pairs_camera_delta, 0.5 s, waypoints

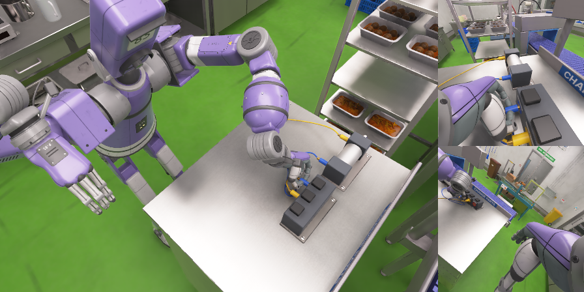R -266 79 613, 4 58 81, 79 48 -38, 96, tips 15 -12 123, 21 106 124, 4 106 125, -13 107 122. L 243 109 858, 29 84 46, -62 53 -57, 1, tips 16 -34 106, 18 -56 108, 7 -45 63, -10 -43 55. Base. Camera 1847, -3 -58 -81

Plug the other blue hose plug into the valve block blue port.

R: position x=+2 y=+2 z=-1 rotation rx=+0.1 ry=+0.0 rz=+0.0 | L: position x=+10 y=+7 z=-7 rotation rx=-0.1 ry=+0.1 rz=+0.1 grip=-1 thumb thumb_x=+4 thumb_y=-21 thumb_z=-13 index index_x=+5 index_y=+22 index_z=-15 middle middle_x=+0 middle_y=+0 middle_z=+0 ring ring_x=+0 ring_y=+0 ring_z=+0 | base forward=+0 left=+0 turn_left=+0.0
